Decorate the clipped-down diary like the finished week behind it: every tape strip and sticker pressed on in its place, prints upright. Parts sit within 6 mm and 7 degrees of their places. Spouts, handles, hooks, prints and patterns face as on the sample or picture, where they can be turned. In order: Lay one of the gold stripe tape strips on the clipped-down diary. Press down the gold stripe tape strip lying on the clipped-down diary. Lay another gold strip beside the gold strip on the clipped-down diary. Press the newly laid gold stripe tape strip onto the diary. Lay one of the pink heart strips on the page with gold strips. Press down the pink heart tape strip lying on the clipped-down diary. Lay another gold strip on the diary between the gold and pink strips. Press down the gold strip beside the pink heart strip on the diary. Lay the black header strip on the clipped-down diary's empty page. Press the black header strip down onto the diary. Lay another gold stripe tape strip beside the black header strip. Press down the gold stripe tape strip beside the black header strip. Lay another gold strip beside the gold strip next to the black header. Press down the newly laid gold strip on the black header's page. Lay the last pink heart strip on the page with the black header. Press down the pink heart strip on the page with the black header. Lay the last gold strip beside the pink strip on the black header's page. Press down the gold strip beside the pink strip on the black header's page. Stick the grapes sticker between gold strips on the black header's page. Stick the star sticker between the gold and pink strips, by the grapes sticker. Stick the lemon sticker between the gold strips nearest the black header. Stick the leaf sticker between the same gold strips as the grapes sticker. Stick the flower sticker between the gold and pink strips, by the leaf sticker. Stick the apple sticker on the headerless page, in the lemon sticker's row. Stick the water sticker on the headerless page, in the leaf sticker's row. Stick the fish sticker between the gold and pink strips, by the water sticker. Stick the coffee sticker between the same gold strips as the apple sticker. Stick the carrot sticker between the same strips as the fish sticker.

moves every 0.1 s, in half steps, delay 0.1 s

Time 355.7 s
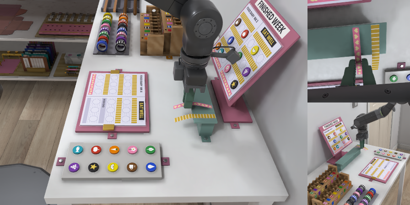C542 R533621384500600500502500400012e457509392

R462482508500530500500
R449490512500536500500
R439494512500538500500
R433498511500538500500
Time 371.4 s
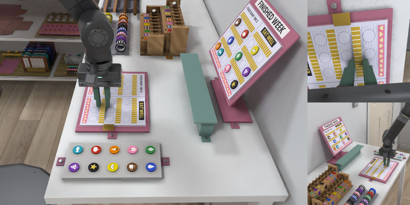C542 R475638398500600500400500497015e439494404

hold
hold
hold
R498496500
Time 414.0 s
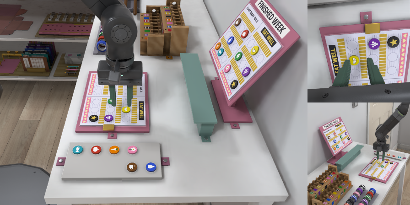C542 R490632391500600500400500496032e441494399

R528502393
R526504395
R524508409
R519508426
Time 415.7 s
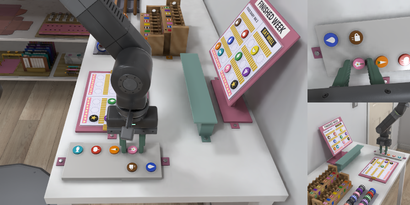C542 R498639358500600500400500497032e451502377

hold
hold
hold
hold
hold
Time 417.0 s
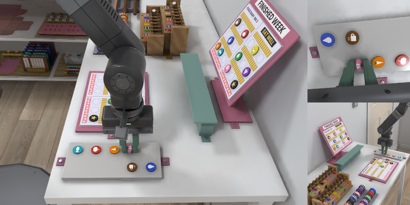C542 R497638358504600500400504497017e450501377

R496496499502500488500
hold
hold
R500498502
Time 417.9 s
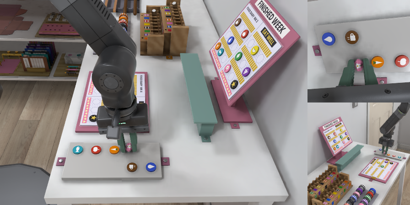C542 R496636358511599501401511497017e447498378

R464482557499500504500
R457492572499500506500
R452496581499500506500
R447500584
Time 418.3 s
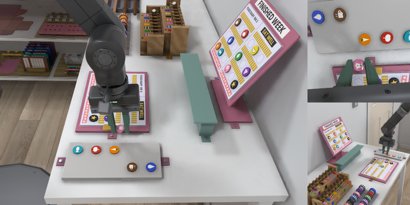C542 R489632370508600500400508497023e441493385

R447500582501500504500
R447500582501500506500
R450502581501500506500
R455502572501500504500
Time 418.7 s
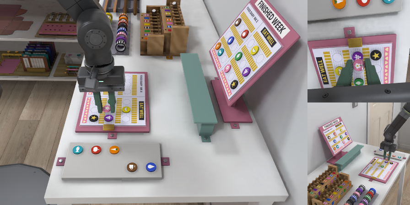C542 R478632389504600499400504497023e436490397

R462504558501500504500
R473506540501500504500
R483508526
R492504511500500502500
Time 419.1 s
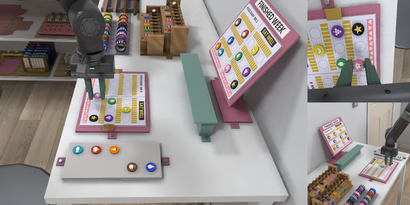C542 R470633402501600500400501497023e433490405

hold
hold
hold
hold
hold
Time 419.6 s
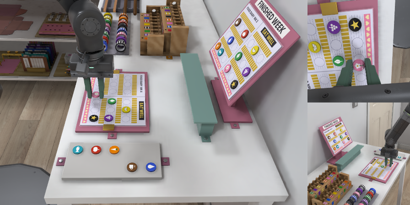C542 R469634403500600499400500497023e433490407

R498500498
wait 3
R498508500
R498518500
R498520500
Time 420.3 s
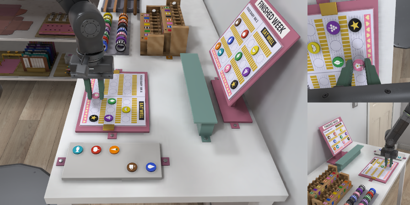C542 R469635403500600499400500497023e434491407

R498516500502500500513
R498508500
R498502498
hold
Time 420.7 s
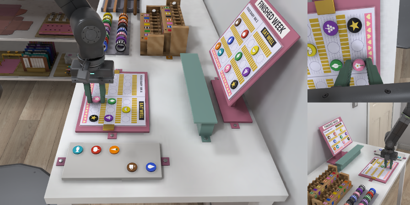C542 R469638403500600500400500497036e437493408

R498498500
R498490500
R502482500
R512484500498500498500
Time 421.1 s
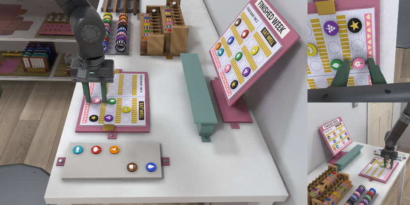C542 R469637403500600500400500497036e436493407

R524490500499500496500
R526498500501498496500
R518504499
R508510499500500498500
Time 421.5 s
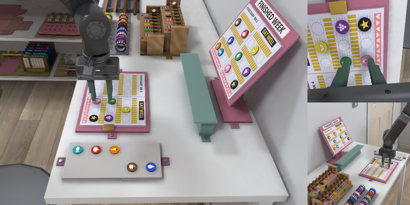C542 R474636403502600500400502496036e436492407

R502512500
R498512500
R498510500
R498514500499500506500
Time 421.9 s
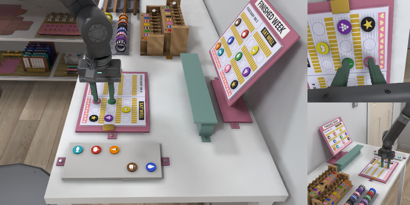C542 R475637403502600500400502497035e438494407

R498516500500500510500
R498516500499500504500
R498516500500500498500
R498516500500500498500
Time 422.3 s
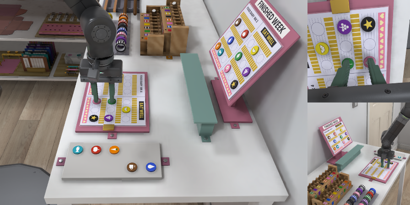C542 R475638403500600500400500496035e439494407

hold
hold
R498498500
R498482498500500500496
R498470486
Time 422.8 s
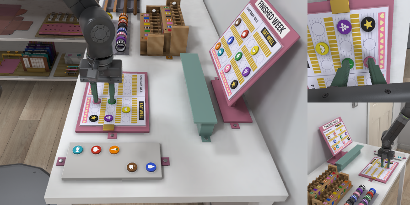C542 R475638403500600500400500497036e438494407

R497470469
R499478449
R500486431
R501494411
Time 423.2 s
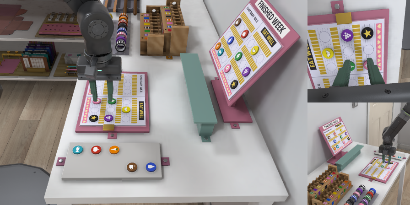C542 R475632397500600500400500496032e435490402

R501498397
R500502391
R500504392
R500508407
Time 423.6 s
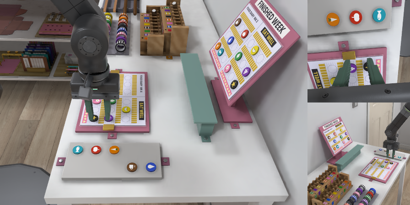C542 R476632376500600501400500496032e437490388

R498510427
R499510449
R499510467
R499506484
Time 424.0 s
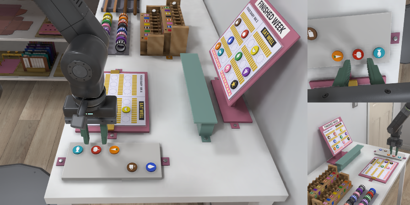C542 R476634359500600501400500496032e440492378

hold
hold
hold
hold
hold
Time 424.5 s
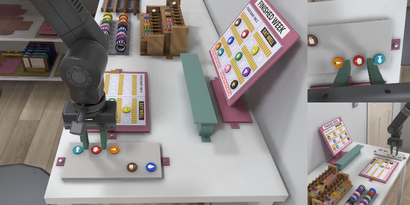C542 R476635357500600500400500496032e441493376

R497498504
hold
hold
hold
R500512500
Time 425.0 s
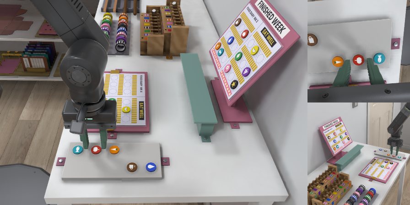C542 R476635357500600500400500496032e441492377

R500522500
R500520500
R498510502
hold
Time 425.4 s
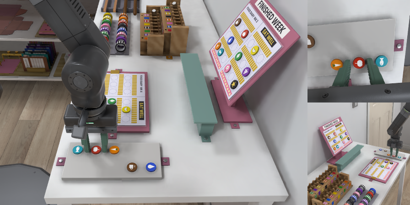C542 R476638357500600500400500496032e443495376

hold
R498500500500500500485
hold
hold
hold
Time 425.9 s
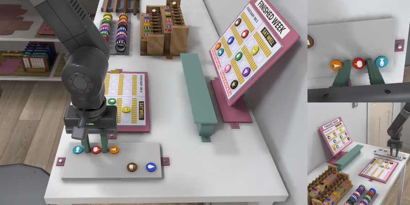C542 R476639357500600500400500496032e444495376

hold
hold
hold
R496500501
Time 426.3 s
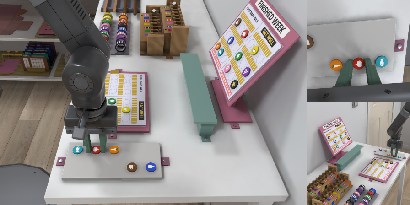C542 R476639357499600500400499496024e444495376

R492500501
R490498500501500496500
R488498500499500494500
R486498500499500492500
R486496500501500492500
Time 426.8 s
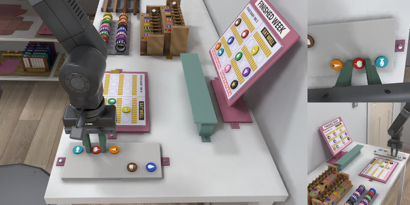C542 R476638357503600500400503496025e443495376

R496496499500502488500
R498496500500500490500
R498498502
hold
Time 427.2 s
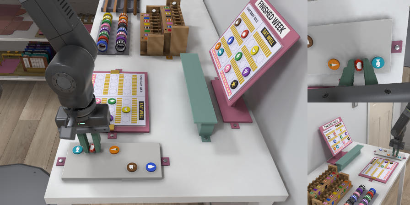C542 R474638357510600500401510497017e441493376

R498498502500500500506
R500484510
R505468521
R509468540500500502500
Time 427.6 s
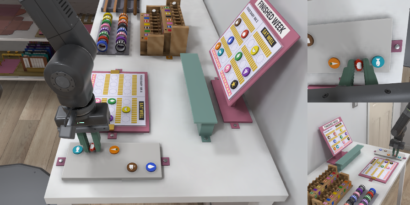C542 R474637358510600500401510496017e440492377

R514480559499500504500
R521490577499500504500
R524494587501500504500
R525496591501500504500
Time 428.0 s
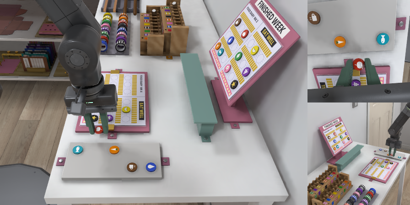C542 R478632370508600500400508497023e437490385

R525498591
R523500591499500504500
R523502589501500504500
R525502590501500504500
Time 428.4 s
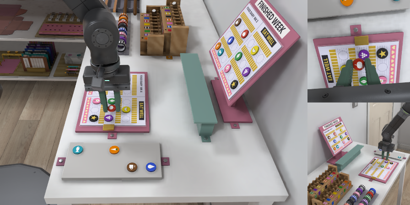C542 R484632390505600499400505497023e438492397

R525500590
R521500581502500502500
R517502566501500504500
R512506547
